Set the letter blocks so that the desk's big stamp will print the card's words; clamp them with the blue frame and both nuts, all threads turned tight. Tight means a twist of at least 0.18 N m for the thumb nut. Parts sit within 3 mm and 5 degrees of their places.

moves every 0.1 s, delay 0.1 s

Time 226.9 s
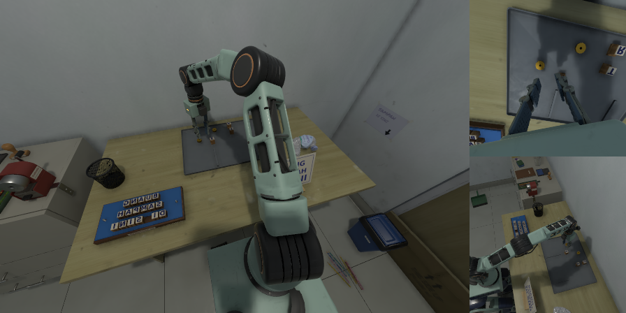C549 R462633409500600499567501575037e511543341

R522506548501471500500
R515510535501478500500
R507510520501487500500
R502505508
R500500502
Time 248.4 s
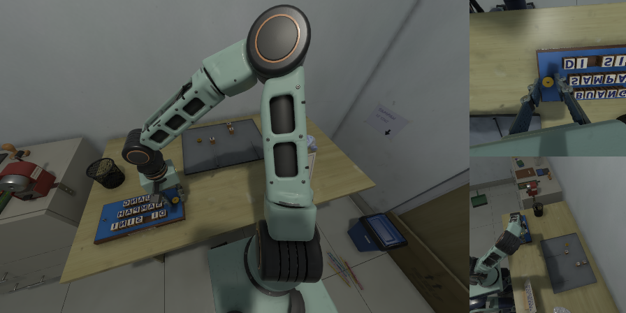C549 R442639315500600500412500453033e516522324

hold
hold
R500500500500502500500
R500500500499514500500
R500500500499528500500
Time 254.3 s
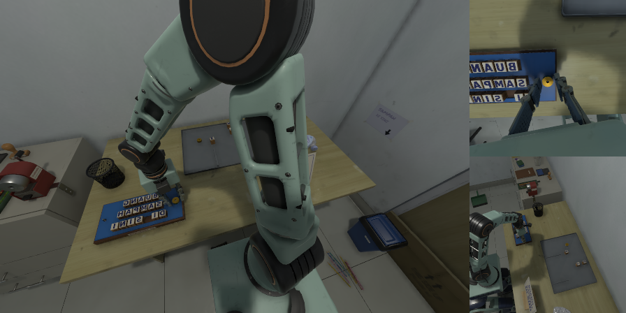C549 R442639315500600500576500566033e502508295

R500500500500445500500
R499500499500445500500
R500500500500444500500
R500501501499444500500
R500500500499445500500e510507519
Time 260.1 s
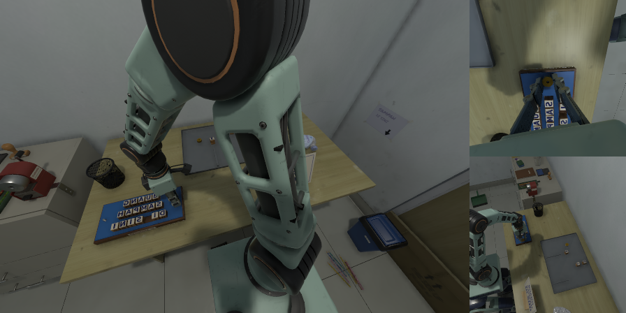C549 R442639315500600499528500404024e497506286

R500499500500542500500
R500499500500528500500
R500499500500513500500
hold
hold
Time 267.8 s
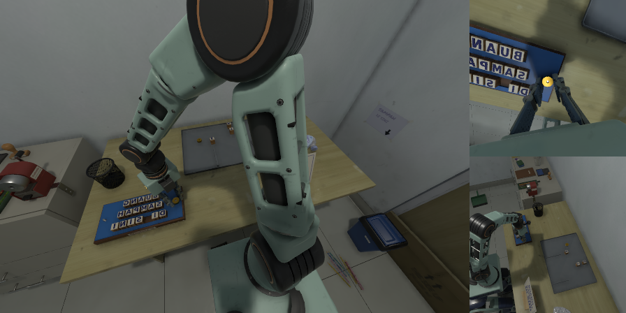C549 R442639315500600499581500558025e501508294

R500499500500555500500
R500499500500555500500
R500499500500556500500
R500499500500556500500
R500499500500554500500
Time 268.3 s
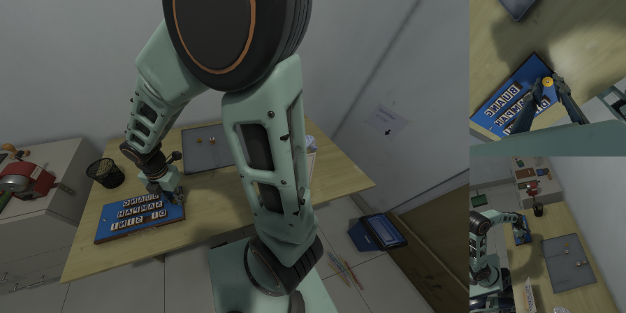C549 R442639315500600499592500460025e499507289

R500499500500548499500
R500499500500537499500
R500499500500524500500
R500499500500512501500
hold
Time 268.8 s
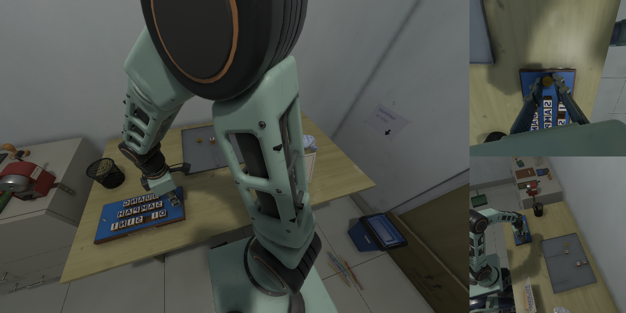C549 R442639315500600500547500412025e497506287

hold
hold
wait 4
R499499500500511500500
R499499500500519500500
R500499500500515500500
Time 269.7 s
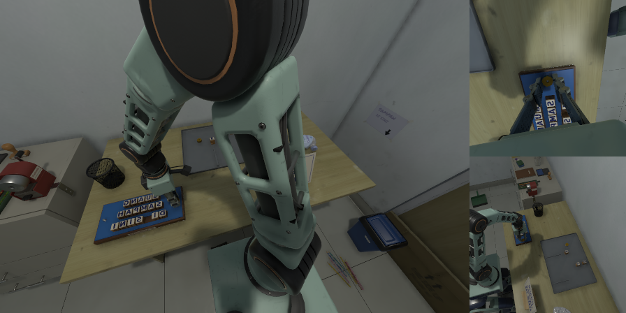C549 R442639315500600499533499406024e497506286

hold
hold
R501499500500515499500
R501499500500527499500
R501499500500521500500
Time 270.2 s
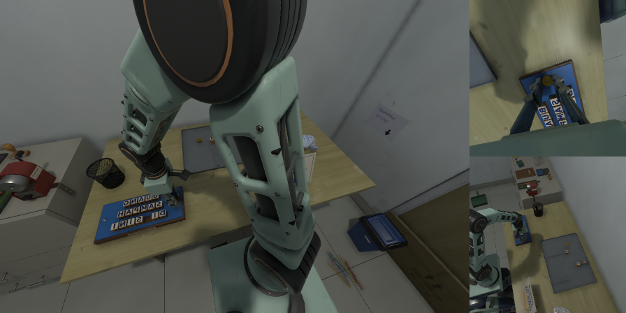C549 R442639315501600500510500400025e496506285

R500499500500509500500
R500499500
hold
R500499500500500500512
hold
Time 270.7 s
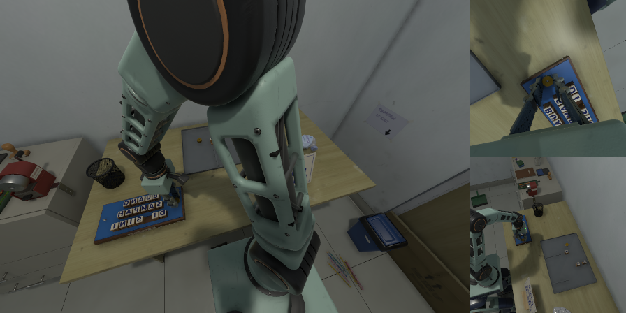C549 R442639315501600500502500400026e496506285

hold
hold
R500499500
R500495500
R500491500
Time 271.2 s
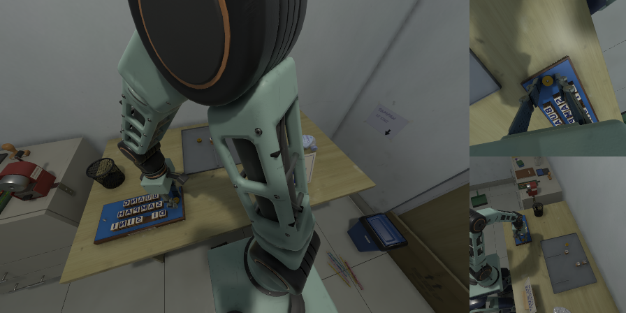C549 R442638315501600500502500400037e497506284

R500487500
R500486501500499500500
R501490510500492500500
R502496522500483500500
R503500540500470500500
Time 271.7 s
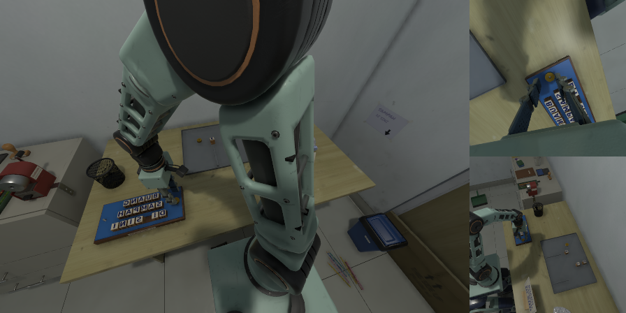C549 R443633320500600500515500401037e499505284

R505500554500459500500e498509531
R506501561500454500500
R506500563500452500500
R505500562501451500500
R506500562501451501500
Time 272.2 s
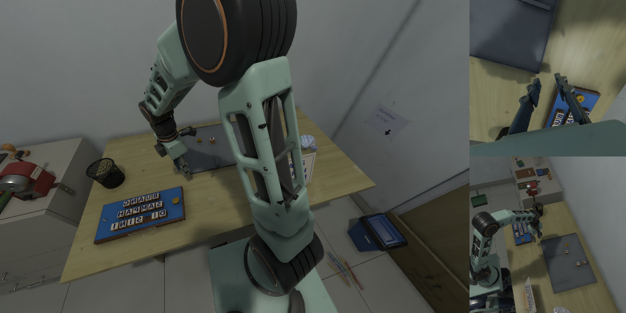C549 R446633351501600499583499444037e499512303

R506501563501451501500
R506501563501451500500
R505500562501451500500
R505500562501452500500e509533542
R505502562501452500500e508537541
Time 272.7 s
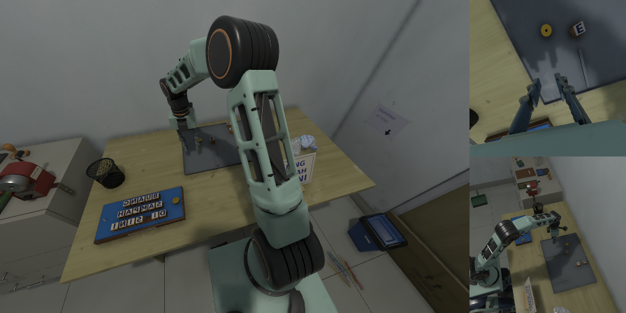C549 R449633385501600499595500531037e502526326

R505503559501454501500
R504507546501464501500
R503511530501477500500
R500508514501488500500
R499503504
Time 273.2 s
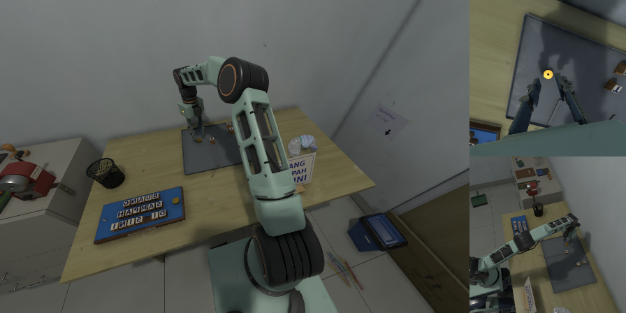C549 R451637406500600499564501577037e502543339

hold
hold
R499507500
R498515500501500500500
R498519499
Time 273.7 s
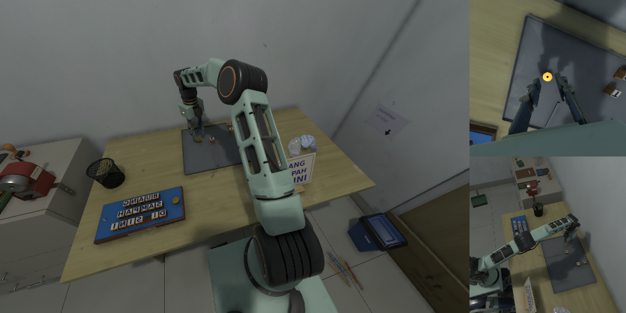C549 R451640406500600500564500577037e502544340

R499516499
R500512500
R501508500
hold
hold
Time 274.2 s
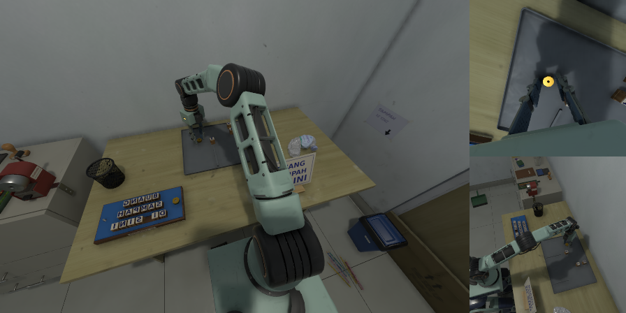C549 R451646406500600500564500577037e502545341

R500500501
hold
R500501500500500500463
hold
hold
hold
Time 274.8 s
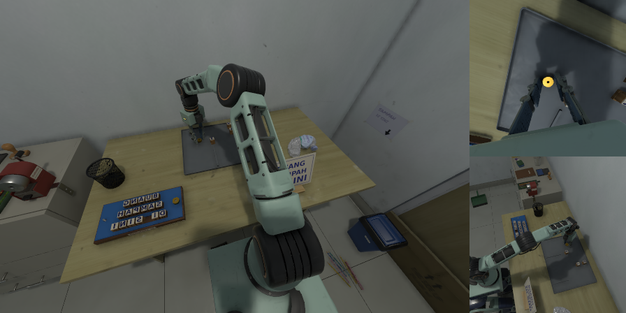C549 R451646406500600500564500577025e502545341

hold
hold
R500498500
R500492500
R500486500
R500480500
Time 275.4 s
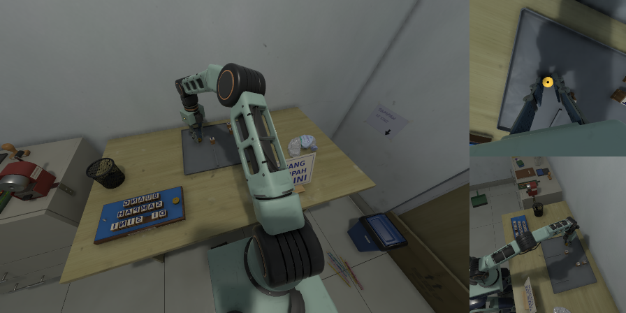C549 R451644406500600500564500577024e502544340

R499476498500499500500
R495474492500493500500
R489477482499484499500
R479485468500472499500
R472493455500461500500
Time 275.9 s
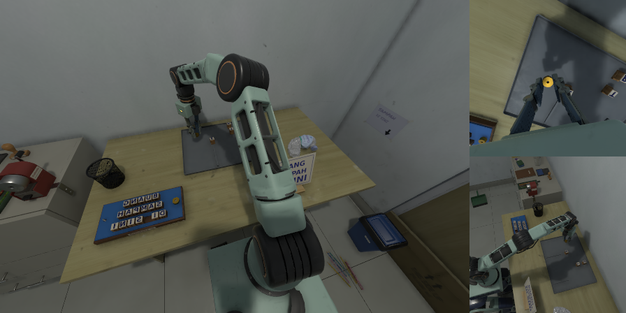C549 R447632401501600500550500587024e502537335

R468497449500455500500
R468499448499454500500e498490491
R468501449499455499500e497495494
R468501448499454500500
R467500448499454500500
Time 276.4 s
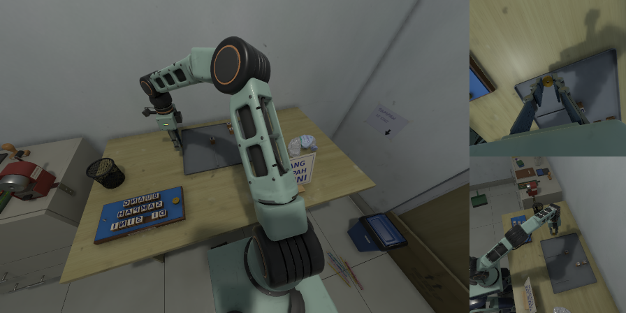C549 R430631374501600501469500595024e500531330

R468499449499455500500
R468500449499455500500
R468500448499454500500
R467500448500454500500
R468501449500455500500
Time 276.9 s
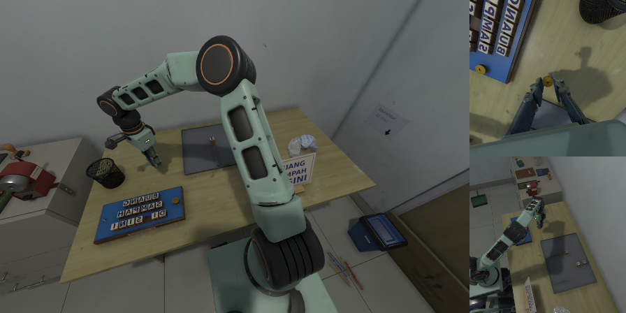C549 R412630346501600500408501539024e492532327

R468501448499454501500e478512499
R468500449499454501500e476514499
R468500449499454500500e472516496
R468500449500455500500e469516492
R468501449500455501500e468517489
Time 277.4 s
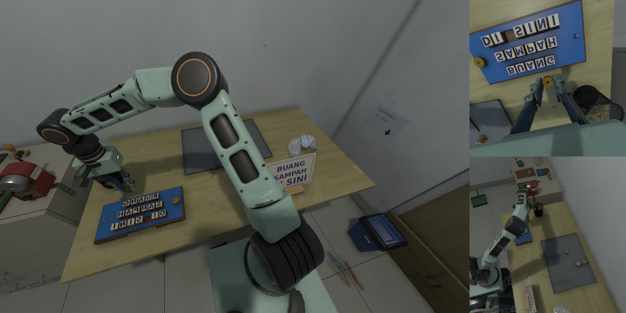C549 R394631318501600500411501455024e477540324

R470501452499458501500e469517488
R477505463499467501500e475515490
R485507476500478501500e483512493
R493505489500489501500
hold
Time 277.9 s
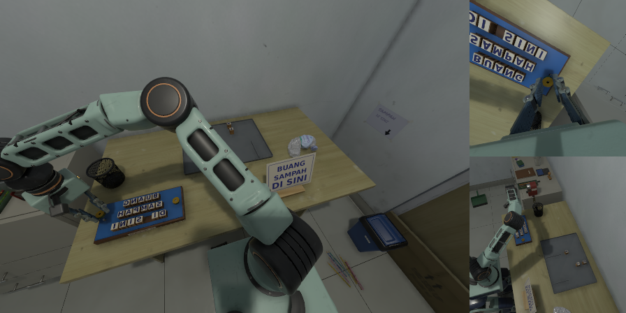C549 R382633299500600500453500412024e465547320

R500500500
hold
hold
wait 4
R501504500500500499500
R501508500
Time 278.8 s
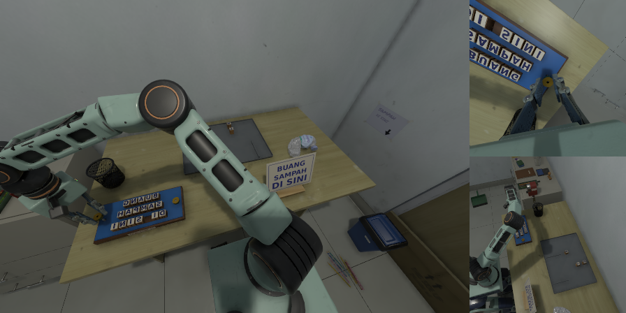C549 R382633298500600500453500412024e465547320

R501508500
R501506501
R500504501
R500504500
R500503500
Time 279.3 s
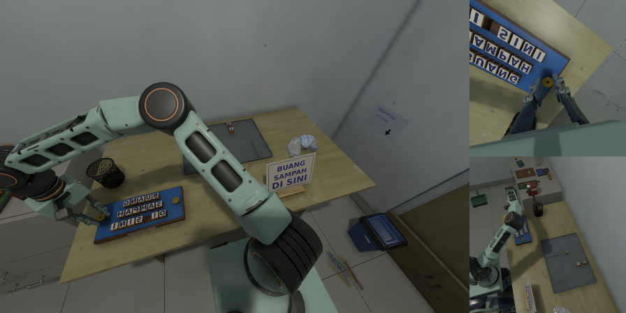C549 R382637298501600500453500412024e465548320

R500503500
hold
hold
hold
hold
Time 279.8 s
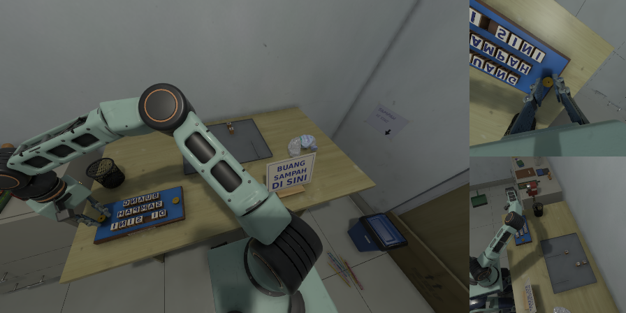C549 R382638298501600500453500412024e465548320

R500501501
R500503501500502500500
R500503501500515500500
R500501501500530500500
R500501501500545500500
R500501501500555500500
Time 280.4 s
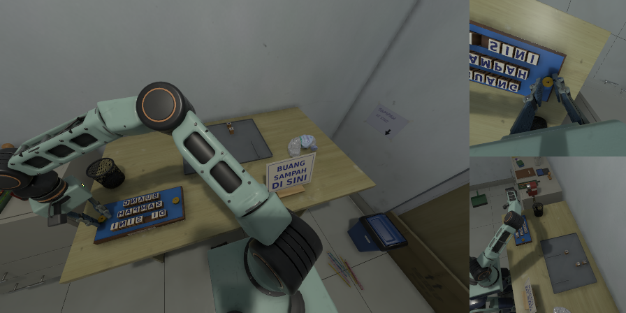C549 R382638298500600499422500437024e464546318

R500501501501559500500e500488490
R500501501501560500500
R500501501500560500500
R501501501500560500500
R501501501501560500500
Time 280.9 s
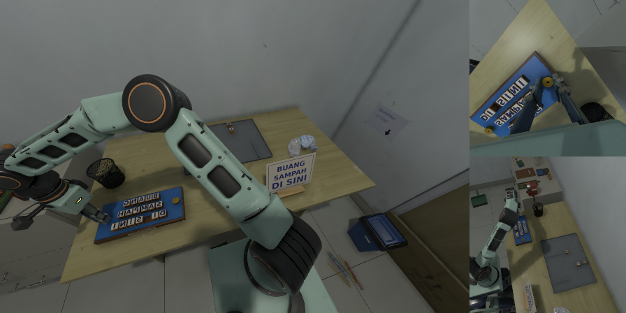C549 R382639298499600499409500541024e464539312

R501501501501560499500
R501501501500560499500e498492486
R501501501500560500500
R501501501500560499500
R501501501500559499500
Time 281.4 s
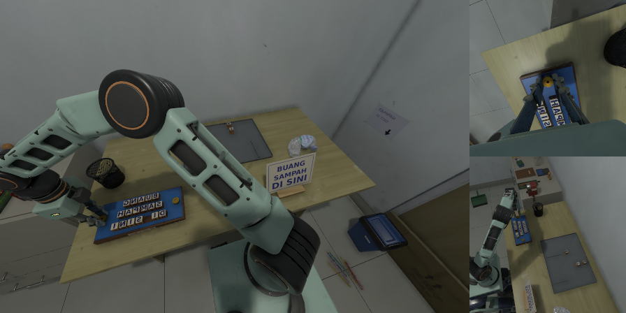C549 R382639299500600500496500600024e463534303

R501501501501560499500
R502501501501561500500
R502501501500560500500e497495486
R501501500500559499500
R501501500500560499500
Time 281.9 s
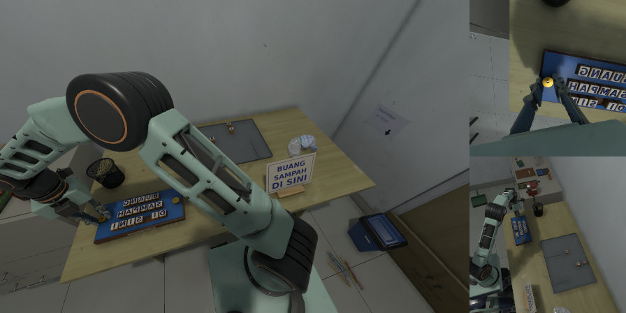C549 R382639299501600500588499548024e461531295

R501501500501559500500
R501501500501560500500
R501501500500559499500
R501501500500559499500
R501501500501560500500e497498487
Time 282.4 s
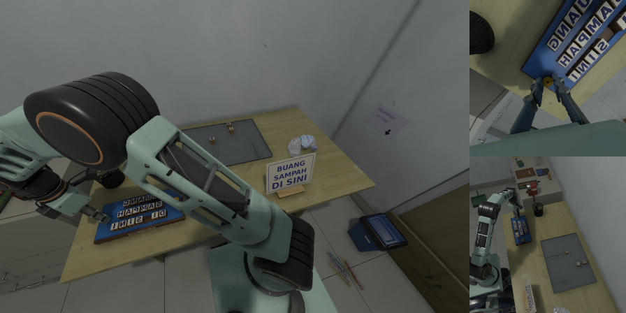C549 R382639299501600500582499443024e460529286

R501501500501560500500
R501501500500558499500
R500501500500550499500
R500501500500539500500
R500501501501521500500
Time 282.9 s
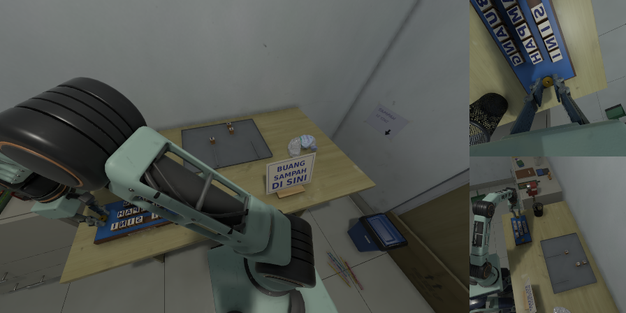C549 R382639299501600500500500400024e458529280

R500501501500507500500
hold
hold
R500501501500499500510
R500501501501499500509
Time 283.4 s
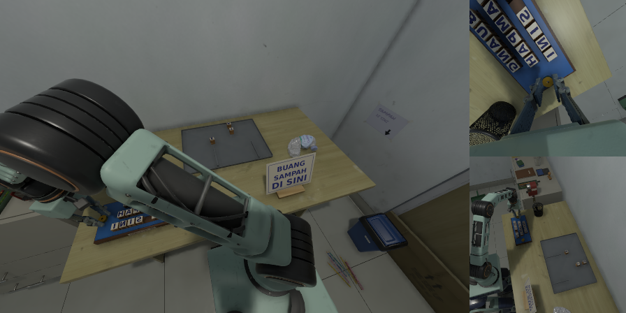C549 R383639299501600500493500400027e458529279

hold
R500499499500500500500
R500500499500498500500
R499501500500486500500
R499502500500471500500
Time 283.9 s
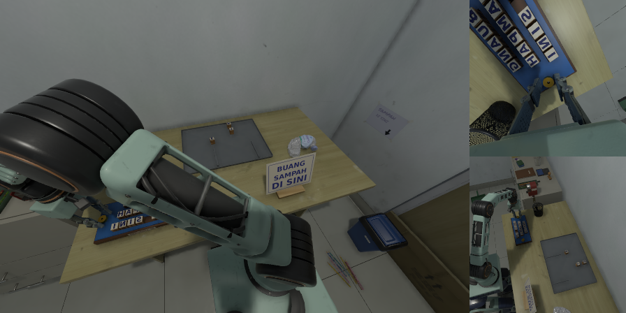C549 R382639299501600500502500400033e458529279

R500501500500456500500
R500500500500447500500
R500500500500443500500
R500500500499442500500
R500500500499441500500
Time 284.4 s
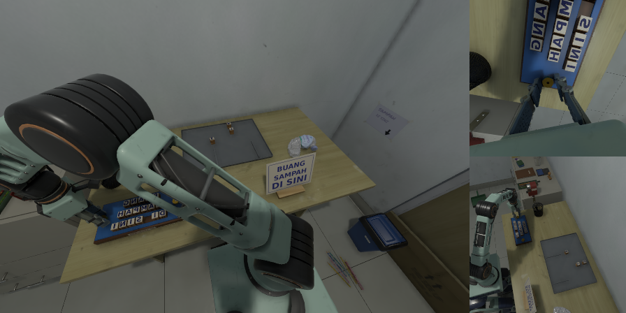C549 R382640299501600500583499444033e459529286

R500500500500442500500
R500501500500442500500
R500501500500441500500
R500500500500441500500
R500499499500442499500
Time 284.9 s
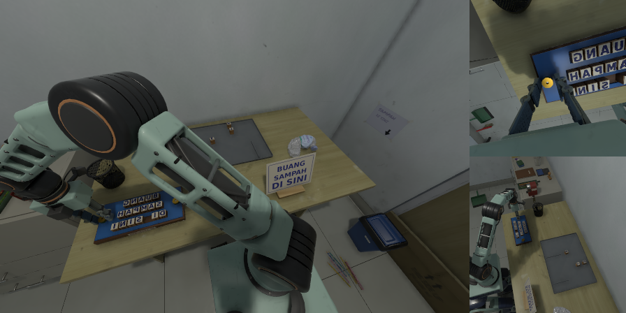C549 R382640299500600501588499547033e461531294

R501500500500442499500
R500501501499443500500
R500500500499441500500
R500500500500442500500e503508518
R500500500500442500500
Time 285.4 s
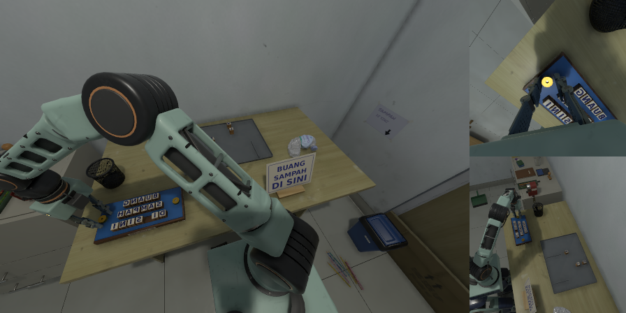C549 R382639299500600500499500600033e463534302

R500500500500442500500
R500500500500442500500
R500501500500442500500
R500501500500442499500
R500500499500442499500
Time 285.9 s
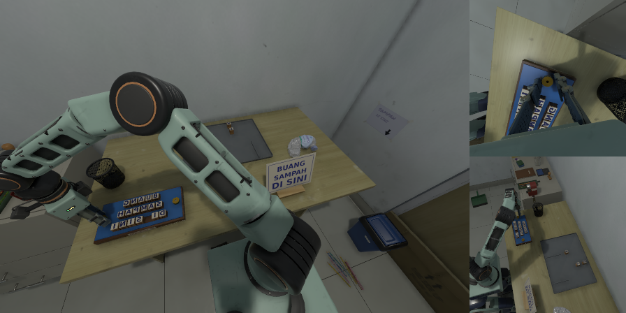C549 R382640299501600500411500546033e464539310

R500500500500442500500e502513516
R500500501500444500500
R500500500499451500500
R500500499499463500500
R500500500500479500500
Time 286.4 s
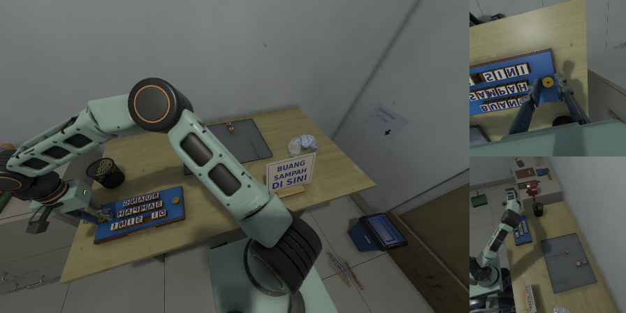C549 R382639299500600500410500456033e464544317

R500500500500492500500
hold
hold
R500501500500501500467
hold
hold
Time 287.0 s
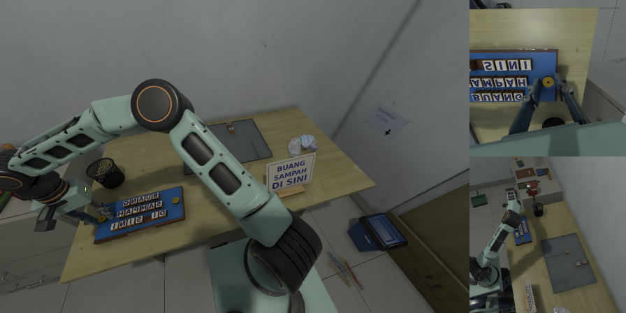C549 R382639299500600500414500450032e464545317

hold
hold
hold
R501499500500502500500
R501499500500515500500
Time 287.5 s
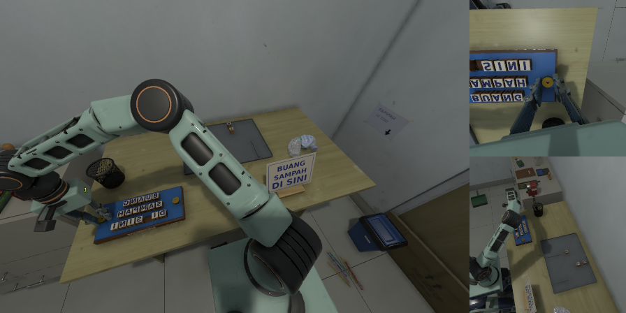C549 R382639298500600500413500451025e464545317

R501499500501530500500
R501499500501544500500
R501499500500554500500e499490490
R501499500500558500500
R501499500500558500500
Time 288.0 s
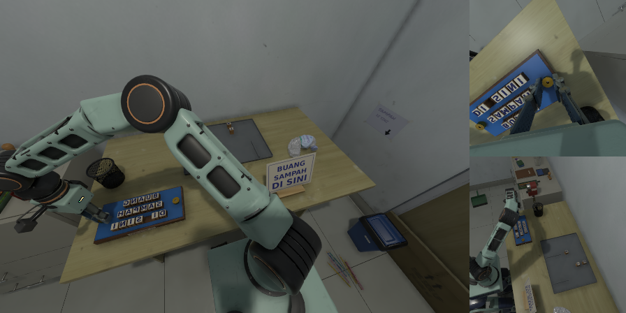C549 R382640298500600500405500530025e464540312

R500499500500558500500
R500499500500559500500
R500499500500559500500
R501499500500559500500
R501499500500559500500e498493486
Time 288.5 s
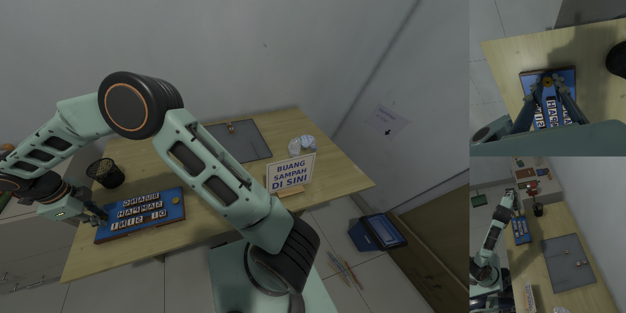C549 R382640298500600500482500598025e463534303

R500499500500558500500
R500499500500558500500
R500499500500559500500
R501499500500558500500
R501499500500558500500
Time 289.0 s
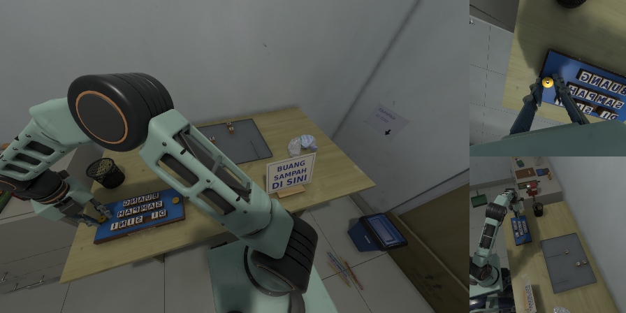C549 R382640298500600500579500562025e461531295

R501499500500558500500
R501499500500559500500
R501499500500558500500e498497487
R501499500500558500500
R501499500500558500500
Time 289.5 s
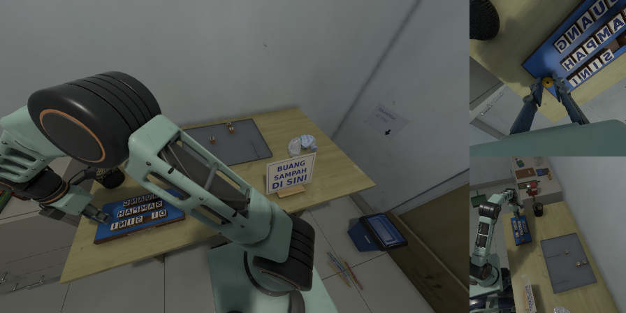C549 R382640299500600500591500459025e460529287

R501498500500559500500
R501498500500559500500
R501498500500557499500
R501498500500549499500
R501498500500538500500
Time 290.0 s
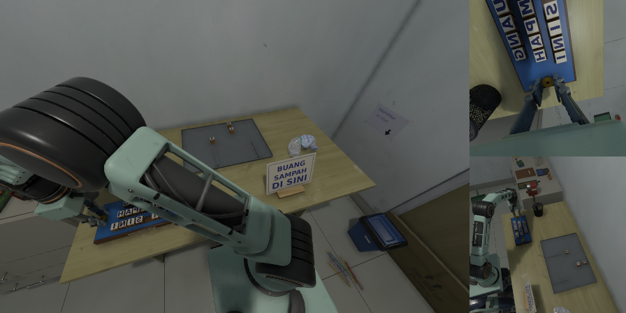C549 R382640299500600500512500401025e458529279

R501498500500521500500
hold
hold
R501498500500500499510
R501498500500500499508
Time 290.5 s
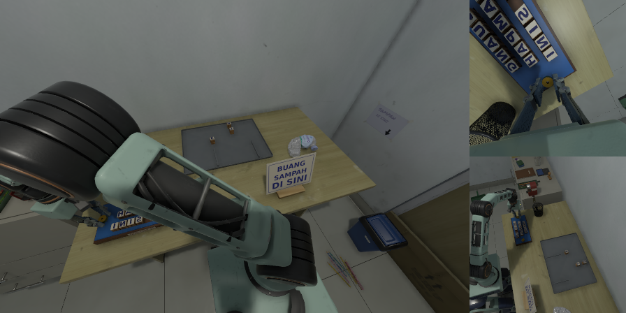C549 R382640299500600500492500400025e458529277

hold
hold
R499501500500497500500
R500501500500485500500
R500500500500471500500
